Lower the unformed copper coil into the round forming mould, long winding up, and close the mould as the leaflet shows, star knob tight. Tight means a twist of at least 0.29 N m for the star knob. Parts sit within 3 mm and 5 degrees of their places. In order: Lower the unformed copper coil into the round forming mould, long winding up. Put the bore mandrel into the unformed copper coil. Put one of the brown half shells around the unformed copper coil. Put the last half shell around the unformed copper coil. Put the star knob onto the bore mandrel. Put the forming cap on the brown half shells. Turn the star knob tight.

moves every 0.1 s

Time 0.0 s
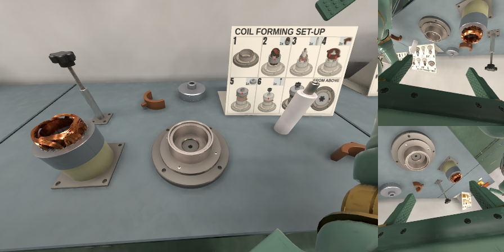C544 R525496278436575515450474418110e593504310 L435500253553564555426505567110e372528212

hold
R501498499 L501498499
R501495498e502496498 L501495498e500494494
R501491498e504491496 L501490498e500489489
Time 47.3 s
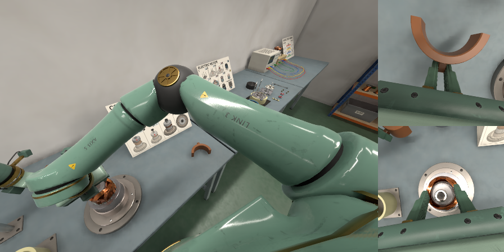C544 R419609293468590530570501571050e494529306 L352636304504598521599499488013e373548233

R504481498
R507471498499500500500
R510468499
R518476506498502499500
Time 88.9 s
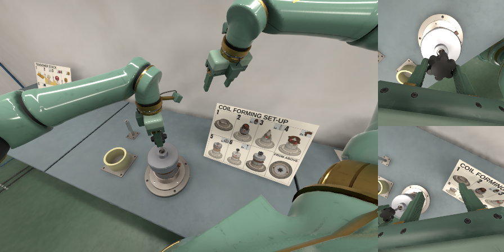C544 R523550353487591540595499532070e599507311 L474585321500600500539500408050e417536276

L501519498499467500500
L500515498499473500500
L500512498499478500500
L500508498499483500500
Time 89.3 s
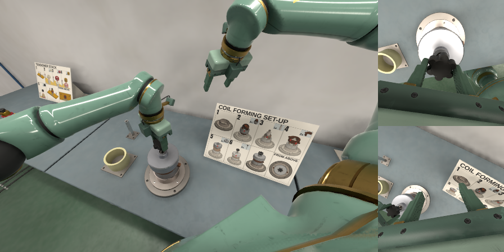C544 R523550353487591540595499532070e599507311 L474592321500600500573500432050e417543276

L500507499500488500500
L500507499500494500500e500509499
L500507499499498500500e501510499
L500506499e502507500
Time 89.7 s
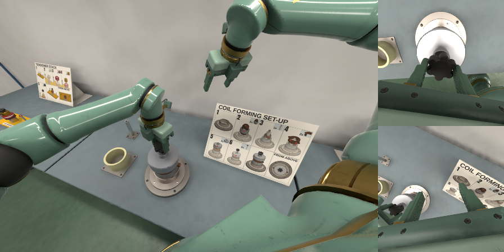C544 R523550353487591540595499532070e599507311 L474596321500600500580500441050e417547276

L500506499e501504500
L501505499500500500500
L500504499
L502503497
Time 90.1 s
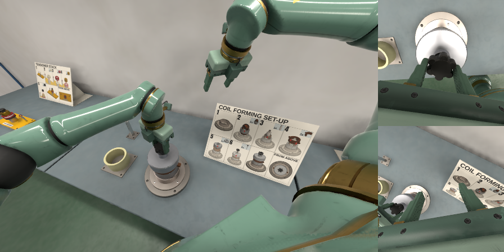C544 R524550353487591540595499532070e599507311 L474598322500600500581501441050e418548276

hold
hold
L501503498499524500504
L501503498499548500500
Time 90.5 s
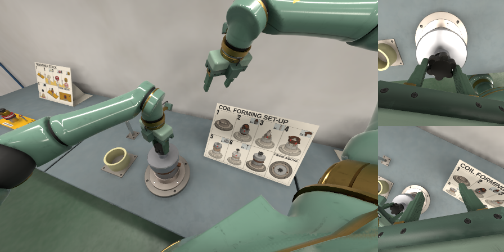C544 R523550353487591540595499532070e599507311 L474598322500600500573501431050e417547276

L501503498499558500500
L501503498499559500500
L502503497499560500500
L502503497499560500500
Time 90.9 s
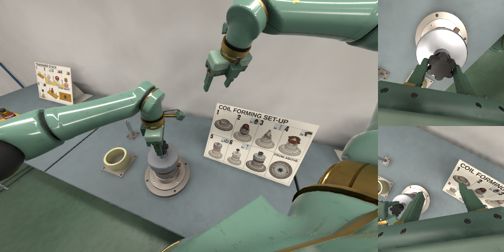C544 R523550353487591540595499532070e599507311 L473598322500600501496500400050e417541276

L502503497499559500500
L502503496499560500500
L502503496499560500500
L502503495499560500500
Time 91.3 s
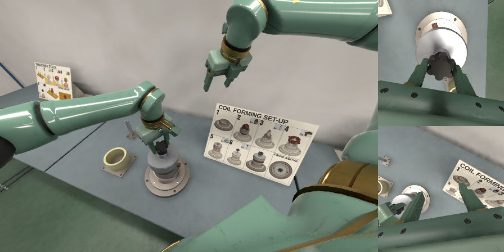C544 R523550353487591540595499532070e599507311 L473598322500600501421500439050e417536276

L502502495499559500500
L501502495499559500500
L501502495499559500500e501496500
L500502495499560500500
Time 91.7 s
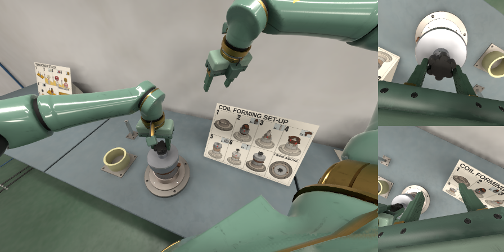C544 R523550353487591540595499532070e599507311 L474598322500600501402500520050e418532276

L500502495499559500500
L500502495499559501500
L499502495499559501500
L499502495500560501500
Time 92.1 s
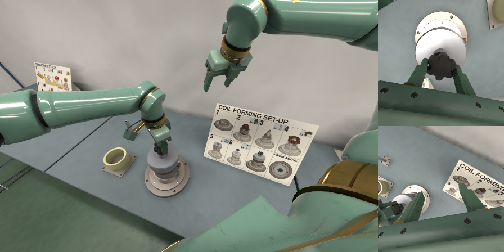C544 R523550353487591540595499532070e599507311 L474598322500600500452500588050e419529276

L498502496500559501500
L498502496500559501500
L498502496500559500500
L498502497500560500500
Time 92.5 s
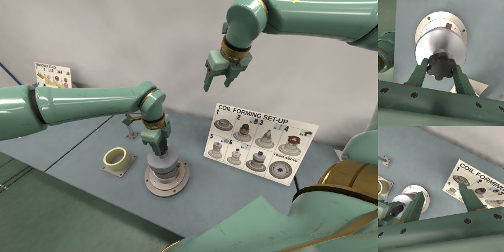C544 R523550353487591540595499532070e599507311 L474598322500600500535500594050e420527276

L498502497500560500500
L498502498500559500500
L499502498501559500500
L499502499501555500500
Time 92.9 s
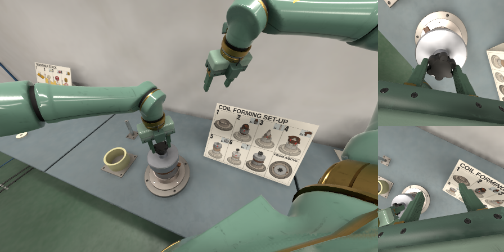C544 R523550353487591540595499532070e599507311 L474598322500600500594500534050e421524276

L499502499500535500500
L500502499500514500500
hold
hold
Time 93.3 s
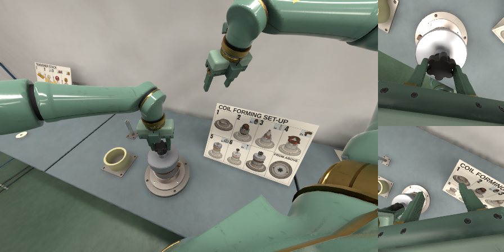C544 R523550353487591540595499532070e599507311 L474598322500600500600500503050e421524276

L500499500
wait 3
L500500499500501500522
L500502499500497500500
L500502499500477500500
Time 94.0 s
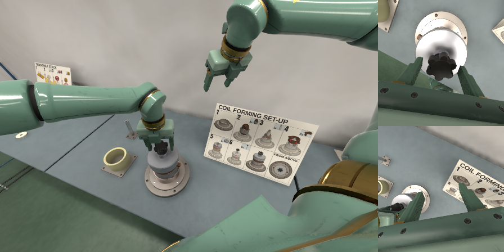C544 R523550353487591540595499532070e599507311 L474599322499600500600501508072e421524276

L500501500500454500500
L500500500500443500500
L500500499500441500500
L500499499501441500500
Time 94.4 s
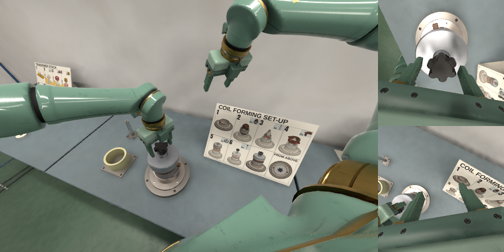C544 R523550353487591540595499532070e599507311 L474599322500600500562501579072e420525276

L500499499501441500500
L500500499500441500500
L500500500500441500500
L500500500500441500500
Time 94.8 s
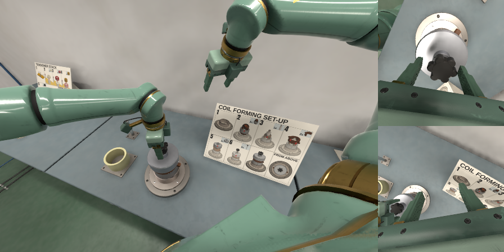C544 R523550353487591540595499532070e599507311 L474599322500600500479500598072e420527276

L500500499500441500500
L500500499500441500500e497508500
L500500499500441500500
L500499500500441500500
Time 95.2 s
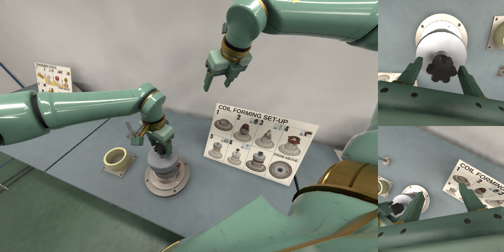C544 R523550353487591540595499532070e599507311 L474599322500600500412500547072e419530276

L500500500500441500500
L500500500500441500500
L500500499500441501500
L500500499500441501500
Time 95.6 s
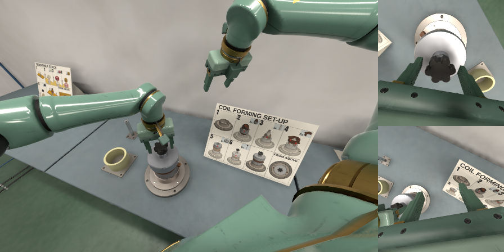C544 R523550353487591540595499532070e599507311 L474599322500600500407500462072e418533276

L500499499500441500500e496512499
L500500500500442500500
L500500500500441500500
L500500499500441500500
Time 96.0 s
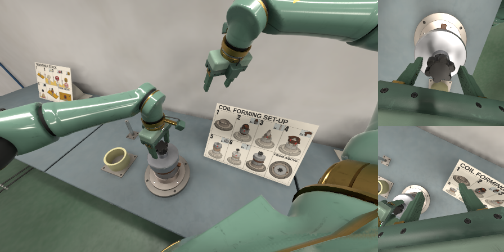C544 R523550353487591540595499532070e599507311 L474599322500600500469500405072e417537276

L500500499500441501500
L500500499500441501500
L500500500500445500500
L500500499500465500500
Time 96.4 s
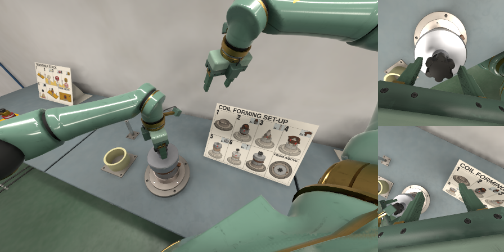C544 R523550353487591540595499532070e599507311 L474599322500600500548500412072e417542276

L500499499500486500473
hold
L500500500
hold
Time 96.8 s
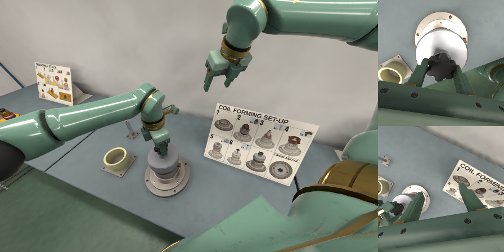C544 R523550353487591540595499532070e599507311 L473599322500600500553500415050e417542276

L501500498500504500500
L501500498500523500494
L501500498499544500500
L502500497499554500500
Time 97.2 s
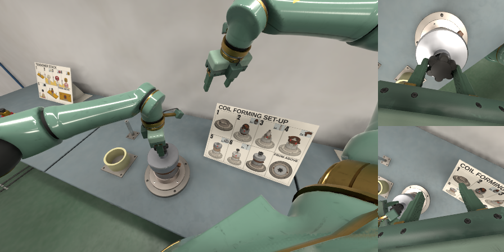C544 R523550353487591540595499532070e599507311 L473599322500600500514500401050e417540276

L502500497500556500500
L502500497500556500500
L502500496500556500500
L502500496500556500500
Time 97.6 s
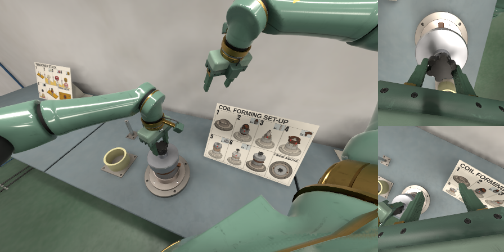C544 R523550353487591540595499532070e599507311 L473599322500600500438500421050e417536276

L502500496500556500500
L501500495500556500500
L501500495500556500500
L501500495500556500500e501494500
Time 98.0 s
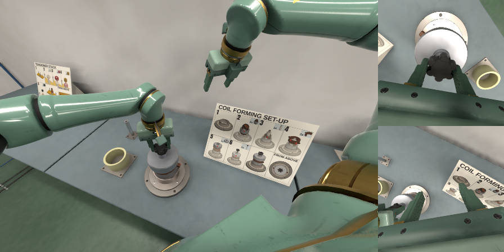C544 R523550353487591540595499532070e599507311 L473599322500600500400500490050e418532276

L501500495500556500500e501495500
L500500495500556501500e501496500
L500500495500556501500
L499500495500556501500
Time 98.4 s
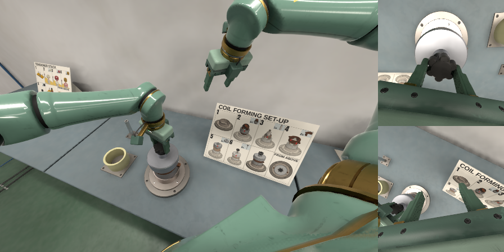C544 R523550353487591540595499532070e599507310 L474599322500600500425500566050e418530276

L499499495500556501500
L499499496500556501500
L499499496500556501500
L499499496500556501500
